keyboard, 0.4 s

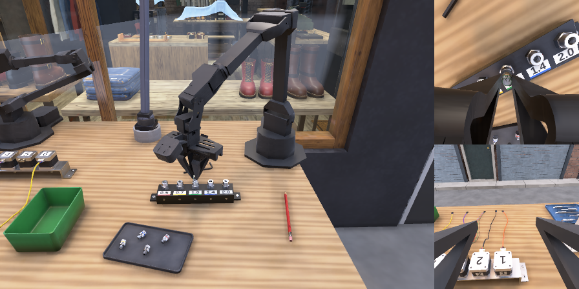R -773 266 706, 0 28 -96, -100 -4 -1, 66. L -56 407 573, 0 100 0, 85 0 -52, 11. Camera 476, 0 48 88, 100 -1 0

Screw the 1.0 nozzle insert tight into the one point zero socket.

L> a2 w2 e49 x4
